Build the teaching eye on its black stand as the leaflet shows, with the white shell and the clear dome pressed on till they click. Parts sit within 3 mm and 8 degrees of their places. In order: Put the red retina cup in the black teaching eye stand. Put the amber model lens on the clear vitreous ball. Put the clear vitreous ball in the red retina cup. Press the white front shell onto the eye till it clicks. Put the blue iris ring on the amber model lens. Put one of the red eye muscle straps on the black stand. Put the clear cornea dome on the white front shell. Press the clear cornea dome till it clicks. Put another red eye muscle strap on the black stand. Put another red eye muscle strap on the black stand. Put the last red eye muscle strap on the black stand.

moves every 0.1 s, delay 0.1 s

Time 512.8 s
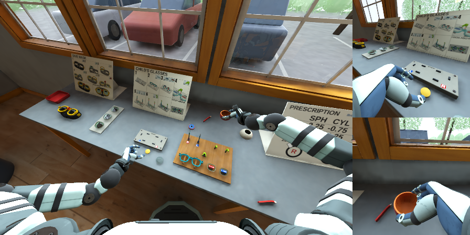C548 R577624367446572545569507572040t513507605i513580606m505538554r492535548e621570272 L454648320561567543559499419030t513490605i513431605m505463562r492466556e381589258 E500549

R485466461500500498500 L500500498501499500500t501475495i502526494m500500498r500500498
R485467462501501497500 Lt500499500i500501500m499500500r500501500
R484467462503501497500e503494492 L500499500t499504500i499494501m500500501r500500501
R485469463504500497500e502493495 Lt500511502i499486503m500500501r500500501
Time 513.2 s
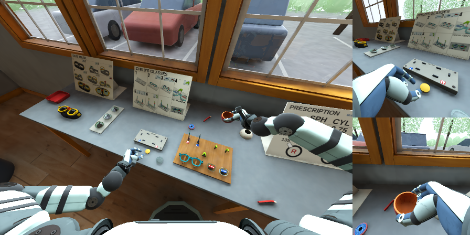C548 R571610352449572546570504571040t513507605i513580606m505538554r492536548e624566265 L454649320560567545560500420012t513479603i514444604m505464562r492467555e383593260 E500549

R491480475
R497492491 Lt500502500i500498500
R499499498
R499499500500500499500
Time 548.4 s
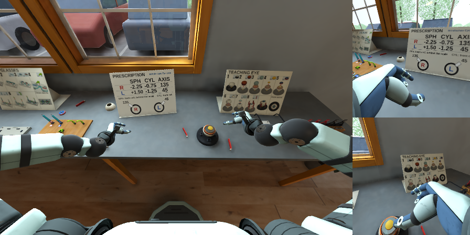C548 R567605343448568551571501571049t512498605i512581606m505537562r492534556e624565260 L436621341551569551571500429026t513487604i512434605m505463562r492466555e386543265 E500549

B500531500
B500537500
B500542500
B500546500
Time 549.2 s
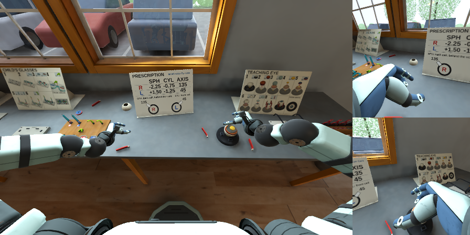C548 R567604343448568551570500571049t512498605i512581606m505537562r492534556e625565260 L437621341551569551571500430026t513487604i512434605m505463562r492466555e386543265 E500549

B501566500
B501568500
B501569500
B500571500
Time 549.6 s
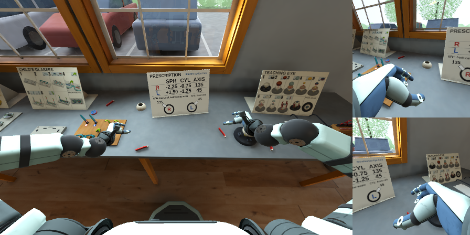C548 R567604343448568551570500571049t512498605i512581606m505537562r492534556e626565260 L437621341551569551571499430026t513487604i512434605m505463562r492466555e387543266 E500549

B500572500
B500572501
B500571501
B500571500
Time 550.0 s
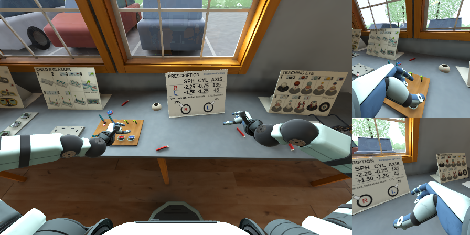C548 R568604343448568551571500571049t512498605i512581606m505537562r492534556e626565260 L437621341552569551571499429026t513487604i512434605m505463562r492466555e388543266 E500549

B501569500
B501567500
B500564500
B500561500
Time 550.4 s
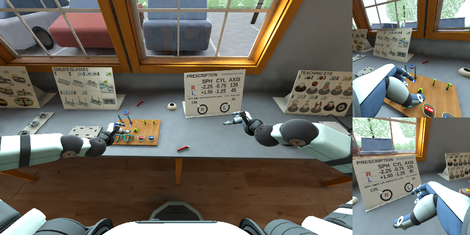C548 R568604343448568551571500571049t512498605i512581606m505537562r492534556e626565260 L437621341552569551571499429026t513487604i512434605m505463562r492466555e387543266 E500549

B500557500
B500553500
B500548500
B501544501
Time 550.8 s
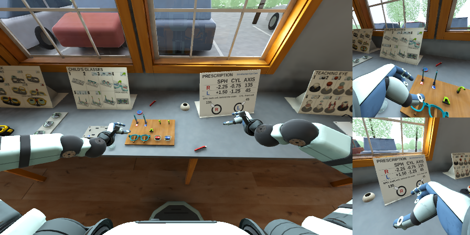C548 R568604343448568551571500571049t512498605i512581606m505537562r492534556e626565260 L437621341552569551571499429026t513487604i512434605m505463562r492466555e388543266 E500549

B501539500
B500533500
B500526500
B500520500
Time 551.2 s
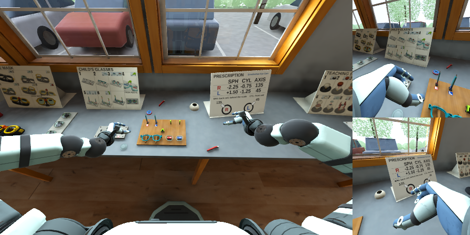C548 R568604343448569551571500571049t512498605i512581606m505537562r492534556e626565260 L437621341552569551571499429026t513487604i512434605m505463562r492466555e388543265 E500549

B500514500
B500508500
B503504500
B511507500
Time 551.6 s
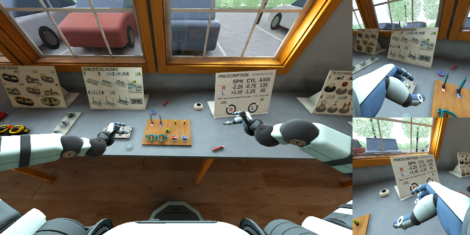C548 R568604343448568551571500571049t512498605i512581606m505537562r492534556e626565260 L437621341552569551571499429026t513487604i512434605m505463562r492466555e388543266 E500549

B524515500
B536523500
B545528500
B548530501
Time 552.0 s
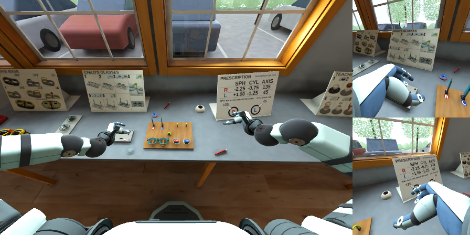C548 R567604344448568552571500571049t512498605i512581606m505537562r492534556e624565263 L436620342551569552571500429026t513487604i512434605m505463562r492466555e386544268 E500549

B547529500
B539524500
B529518500
B516510500
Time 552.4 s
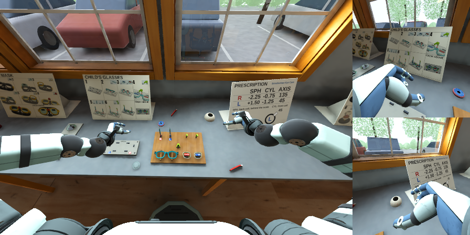C548 R568604343448569551571500571049t512498605i512581606m505537562r492534556e627564258 L438622340552569551571499429026t513487604i512434605m505463562r492466555e388543264 E500549

hold
hold
hold
hold
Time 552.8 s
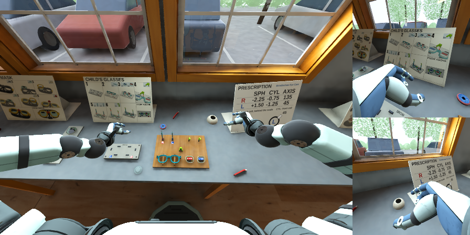C548 R568603342448568552571500571049t512498605i512581606m505537562r492534556e626565259 L437621340552569551571500429026t513487604i512434605m505463562r492466555e387543265 E500549

hold
hold
hold
hold
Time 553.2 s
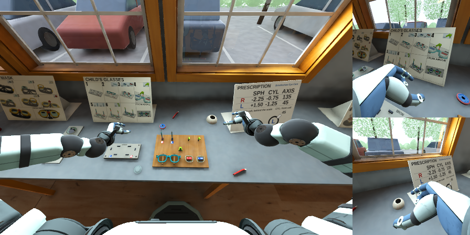C548 R568604343448568551571500571049t512498605i512581606m505537562r492534556e626565260 L437621341552569551571499429026t513487604i512434605m505463562r492466555e387543265 E500549

hold
hold
hold
Ri501501500m500500504
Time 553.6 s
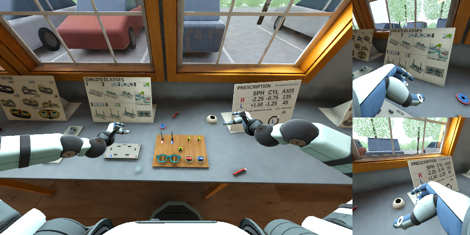C548 R567604343448568551571500571049t512498605i512581606m505537562r492534556e626565260 L437621341551569551571500430026t513487604i512434605m505463562r492466555e387543266 E500549

Rt500497500i504504500m499503519
Rt501494499i506507499m499522536
Rt501493499i506506499m500544538
Ri504504499m501548524
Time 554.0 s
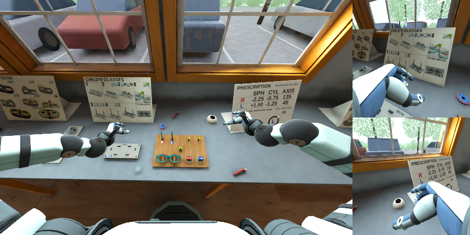C548 R567604343448568551571500571055t512495604i516585605m504540582r492534556e626565260 L437621341551569551571499429026t513487604i512434605m505463562r492466555e387543266 E500549

Rt500497499m501532506
Rm501516500
Rm500506499
Rm500503500
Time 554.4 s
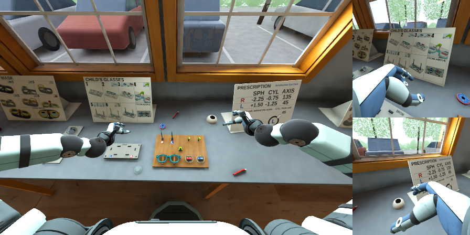C548 R567604343448568551571500571081t513490603i520589604m505587605r492534556e626565260 L437621341551569551571499429026t513487604i512434605m505463562r492466555e387543266 E500549

hold
R500502501
R501514512497502502500
R503528524493505503500
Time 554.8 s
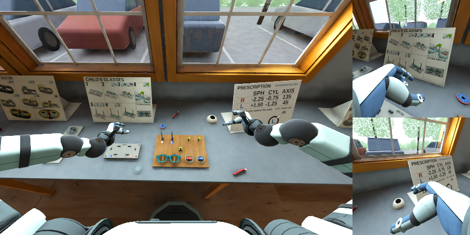C548 R568605344448568551571501571081t513490603i520589604m505589605r492534556e626565260 L437621341551569551571500429026t513487604i512434605m505463562r492466555e387543266 E500549

R503535531492507502500
R503537532494507501500
R503535531496507500500
R503534530497507498500
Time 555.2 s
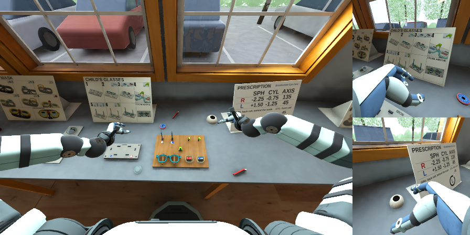C548 R569620357451572549577510563081t513490603i520589604m505589605r492534556e621566271 L437621341551569551571499430026t513487604i512434605m505463562r492466555e387543265 E500549

R503535530498507496500
R502536530500507495500e477517530
R502536530502506494500
R502533528503505493500
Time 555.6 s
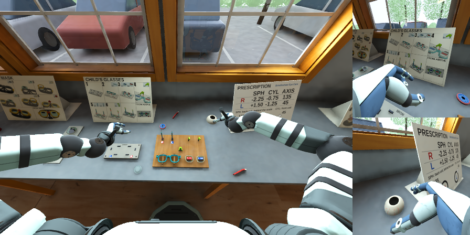C548 R571636371460576552583506555081t513490603i520589604m505589605r492534556e612570284 L437621341551569551571500430026t513487604i512434605m505463562r492466555e387544265 E500549

R502521517
R501507505501501498500
hold
hold
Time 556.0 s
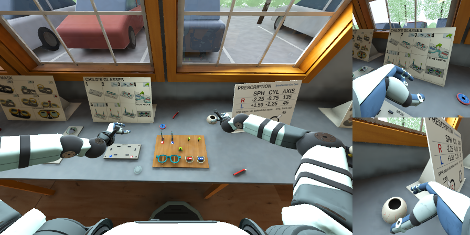C548 R572643377467577554585500552081t513490603i520589604m505589605r492534556e606575290 L437621341551569551571499430026t513487604i512434605m505463562r492466555e387544265 E500549

hold
hold
R500500500
R501500500
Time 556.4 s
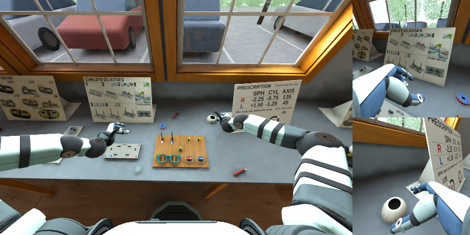C548 R572643377467577555585500552081t513490603i520589604m505589605r492534556e606575291 L437621341552569551571499429026t513487604i512434605m505463562r492466555e387544265 E500549

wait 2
R500499499
hold
R498502503
R494508510
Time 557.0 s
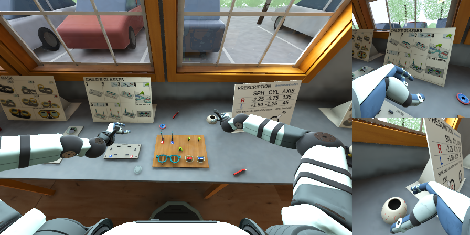C548 R572643377467577555585500552081t513490603i520589604m505589605r492534556e606575291 L437621341552569551571499429026t513487604i512434605m505463562r492466555e387544265 E500549

R491513515
R490515516
R492515513
R495513507
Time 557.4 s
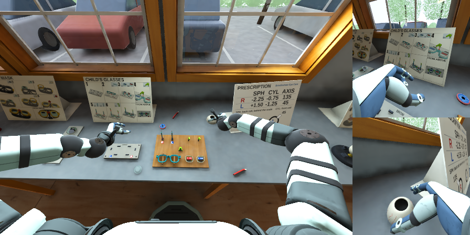C548 R569648383467577555585500552081t513490603i520589604m505589605r492534556e600578295 L437621341551569551571499430026t513487604i512434605m505463562r492466555e387544265 E500549

R498511502
R500512499
R501509499
R500504499
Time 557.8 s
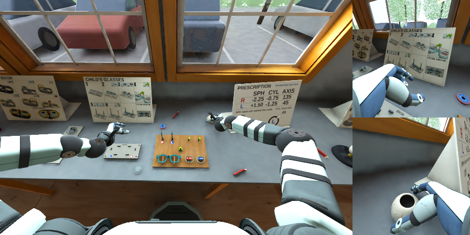C548 R568654385467577555585500552081t513490603i520589604m505589605r492534556e597581297 L437621341551569551571499429026t513487604i512434605m505463562r492466555e387544265 E500549

hold
hold
Rt500509501i500497501m500496500
Rt500510501i500495501m500495500
Rt500509501m500495500
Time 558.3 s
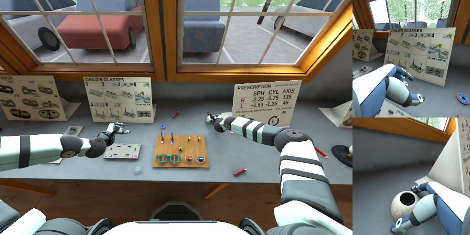C548 R567655385467577555585500552081t513491603i520589604m505589605r492534556e596582297 L437621341552569551571499429026t513487604i512434605m505463562r492466555e387544265 E500549

Rt500507500i500495500m500495500
Rt500507500i500495500m500495500
Rt500507500m500495500
Rt499502500m500499500
Rt500506500m500497500r500500499
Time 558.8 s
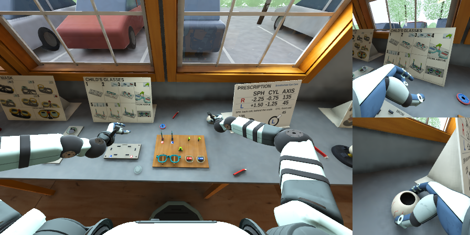C548 R567655385467577555585500552067t513503604i520581605m505583605r492534555e596582297 L437621341552569551571499429026t513487604i512434605m505463562r492466555e387544265 E500549

Rt500510501i500497501m500496501r500500497
hold
Rt500510500i500496500m500495500
Rt500509500i500495500m500494500r500500498
Rr500500498
Rr500500498
hold
R501494499i499496501r500500498 L506504504500504500500t500504500i500496500
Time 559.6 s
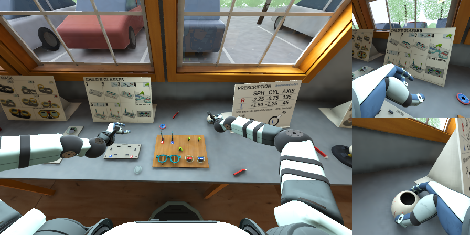C548 R567655385467577555585500552065t513504605i520580605m505582605r492534551e596582297 L437621341552569551571499429026t513487604i512434605m505463562r492466555e387544265 E500549

R501485498 L516513514500511500500t500507500i500493500
R501477491501499500500 L523519521500516500500
R501473479501496500500 L525521524500517500500
R501472467500493500500r500501499 L526521524501518500500
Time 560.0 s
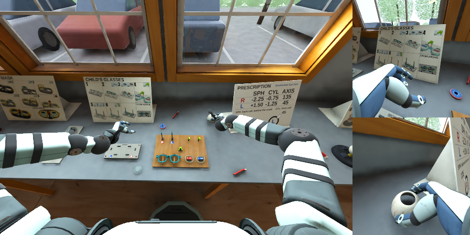C548 R568650384466577555585500553065t513504605i520580605m505582605r492534549e599579296 L443626346558569544561499421034t513493604i512429605m505463562r492466555e389547271 E500549

R502471460500492500500e532486473 L527520523501518500500
R502472457500491500500e532488469 L527520523501518500500
R501472457500491500500e528489467 L527520524500518500500
R500473457500491500500 L526521524500518499500
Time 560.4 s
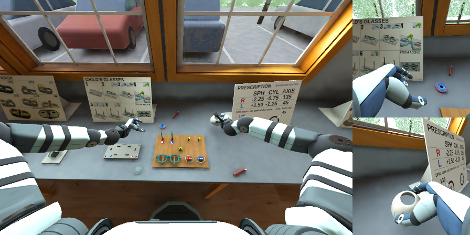C548 R568638368461577551579500561065t513504605i520580606m505582605r492535548e612572285 L454635356567569528539500408036t513494604i512427605m505463562r492466555e397553285 E500549

R500472457500491500500 L526521524500518499500
R501473457500491500500 L526521524501518500500
R501473457500492500500 L527520524501517500500
R501479466499494500500 L521516518500513500500
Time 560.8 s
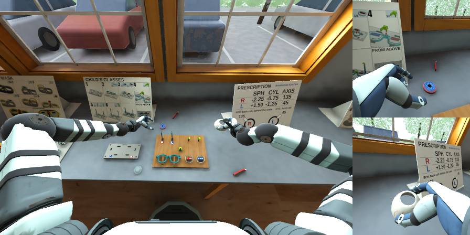C548 R568627350454576546570500571065t513504605i520580606m505582605r492535548e622568269 L465645366573568509513500401036t513494604i512427605m505463562r492466555e408562297 E500549

R500489483499496500500 L510507508
R499497496 L501501501
R498499499 L498499499501500500500
hold
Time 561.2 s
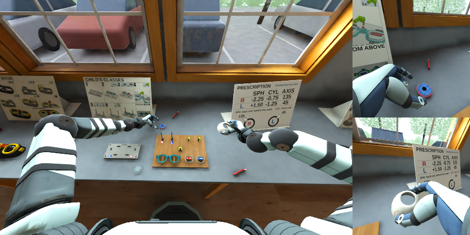C548 R567622342452577542566500575065t513504605i520580606m505582605r492535548e625568261 L471649371573568500501500400036t513494604i512427605m505463562r492466555e414568301 E500549

L499500499
hold
L506503499
L516510499
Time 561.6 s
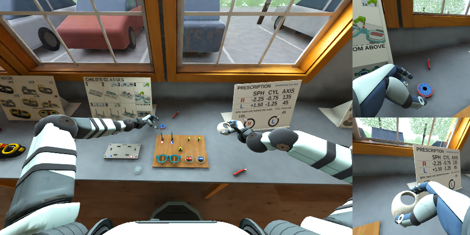C548 R567622341452577542566500575065t513504605i520580606m505582605r492535548e625568261 L471649371573568501501500400036t513494604i512427605m505463562r492466555e414568301 E500549

L519516499
L514518499
L507514499
hold
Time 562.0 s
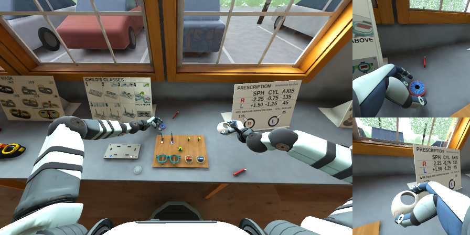C548 R567622342452577542566500575065t513504605i520580606m505582605r492535548e625568261 L477655371573568501501500400036t513494604i512427605m505463562r492466555e419573303 E500549

L500501498
hold
L499501498499500500500t498500500
hold
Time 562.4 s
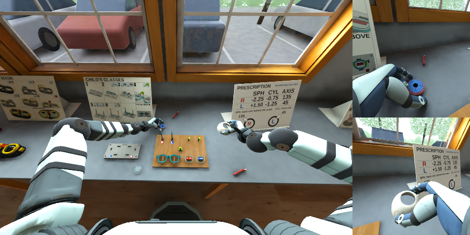C548 R567622342452577542566500575065t513504605i520580606m505582605r492535548e625568261 L478657371573568501501500400036t514494604i513427605m505463562r492466555e420575304 E500549

hold
Lt499497500i500503500
L499500499t499493500i500508500m500500498r500500498
Lm500500497
Lt499493500i500507500r500500497
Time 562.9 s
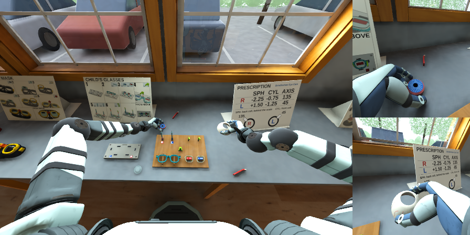C548 R567622342452577542566500575065t513504605i520580606m505582605r492535548e625568261 L478657371573568500501500400031t514491605i513431605m505463561r492466554e420574304 E500549

Lt499493500i500506500m500500497
Li500506500m500500497r500500498
Lt499494499r500500498
Lt499493499i500507499m500500498r500500498
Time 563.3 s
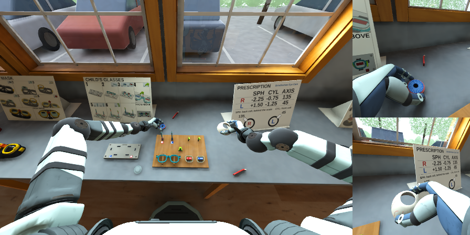C548 R567622342452577542566500575065t513504605i520580606m505582605r492535548e625568261 L478657371573568500501500400025t514487605i513435605m505463557r492466552e420574304 E500549

Lm500500498r500499498
L499495498i500507499m500499498
L498486497
L492477494501496500500t500494499i501506499r500499499
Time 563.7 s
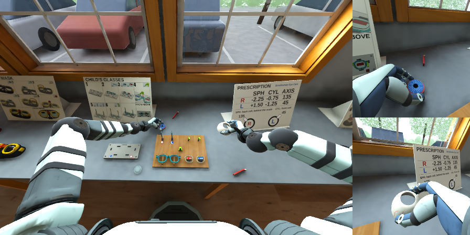C548 R567622342452577542566500575065t513504605i520580606m505582605r492535548e625568261 L478655371573568500501499400024t513486605i513435605m505463555r492465550e419574304 E500549

L481475486500490500500t500496500i500504500m500500501r500499500
L473474479500486500500r500500501
L469475475500484500500i500504500m500501502
L467476474500482500500
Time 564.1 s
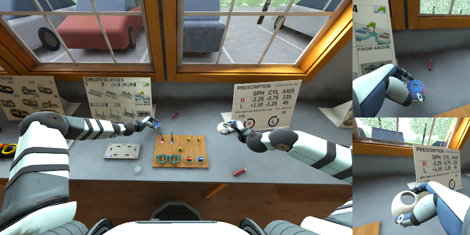C548 R567621341452577542566500575065t513504605i520580606m505582605r492535548e625568261 L470645365572568512516500401025t513487605i512435605m505463556r492465550e411563299 E500549

L467476474500482500500
L468477474500483500500e472484470
L468477473500482500500t501494499i501505499e472487467
L468477474500482500500t501493499i501507499
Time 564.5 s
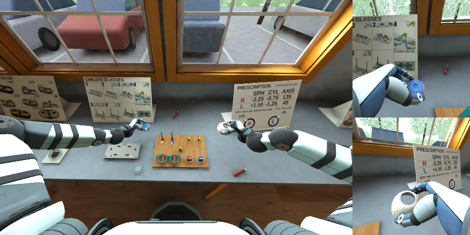C548 R567621342452577542566500575065t513504605i520580606m505582605r492535548e625567261 L456635355566568530542500409024t513487605i512435605m505463557r492465550e399553287 E500549

L468476474500482500500t501492499m500500499
L468476475500482500500r500500499
L468477475500482500500
L475482480500486501500m500499499
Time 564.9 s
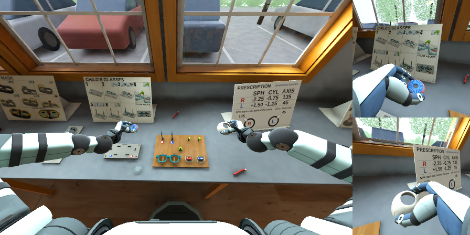C548 R567621342452577542566500575065t513504605i520580606m505582605r492535548e625567261 L442625345556568547564500423024t513486605i513435605m505463556r492465550e389548272 E500549

L487491490
L496498498500498500500
Lt500494499
Lt500495499i500505499m500500501
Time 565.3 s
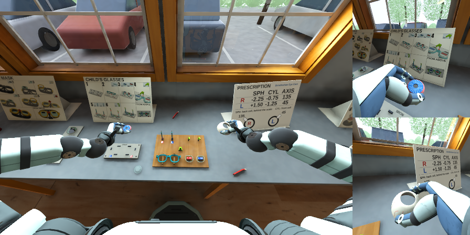C548 R567621342452577542566500575065t513504605i520580606m505582605r492535548e625567262 L437622341551568552571500430024t513486605i513435605m505463555r492465549e386546265 E500549

Lr500500501
Li500505500 B499500500
Lm500501501 B493495499
B481488496
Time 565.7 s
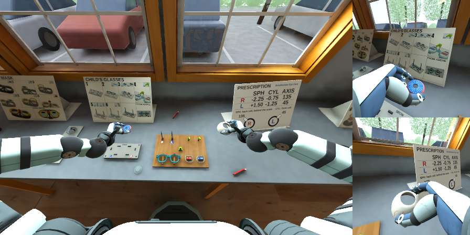C548 R567621342452577542566500575065t513504605i520580606m505582605r492535548e625567261 L437622341551568552571500430025t513486604i512435605m505463556r492465550e386546265 E500549

B468480493
B458474492
B453471491
B452471491
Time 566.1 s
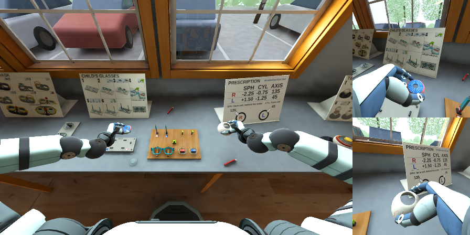C548 R568621341452577542566500575065t513504605i520580606m505582605r492535548e624568263 L438621340551568552571500430024t513486604i512435606m505463557r492465550e384546266 E500549

B457474491
B466479493
B479487496
B493494498
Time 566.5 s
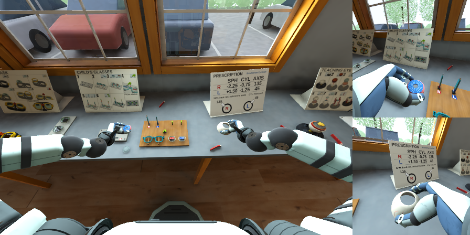C548 R567621343451576542566500575065t513504605i520580606m505582605r492535548e623568265 L437621342551568552571501430024t513486604i512435606m505463557r492465550e384546268 E500549

B501494498
B503488496
B504478493
B505469489
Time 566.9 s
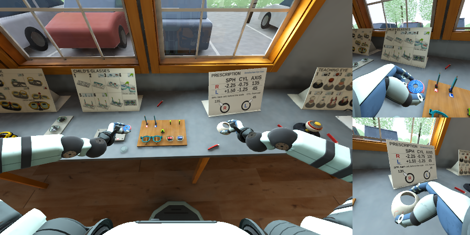C548 R568621342452577542566500575065t513504605i520580606m505582605r492535548e626567261 L438622341552568552571499430024t513486604i512435606m505463557r492465550e387546264 E500549

B506460486
B507453484
B508448483
B508443481
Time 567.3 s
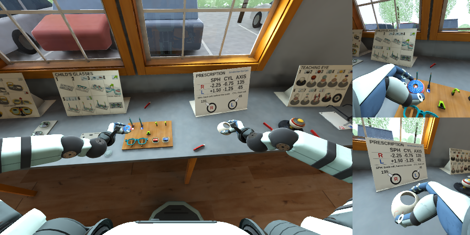C548 R568621342452577542566500575065t513504605i520580606m505582605r492535548e623568262 L437621342551568552571500430024t513486604i512435606m505463557r492465550e383546264 E500549

B509438479
B510434478
B510432477
B510431476
